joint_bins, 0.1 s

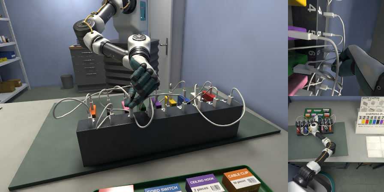R joints -10 63 79 -8 -52 30, 363 -761 169, -22 -79 -57, 94 -33 10, 0, tips 15 39 125, 17 52 126, 6 45 63, -10 43 56, -22 41 51. Torso joints 423. Base. Camera 547 -1096 347, -37 84 -39, 92 40 -2

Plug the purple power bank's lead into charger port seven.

127 129 129 129 127 128 0 128 128 128 128 128 128 128 128 128 128 128 128 128 128 128 128 128 128 128
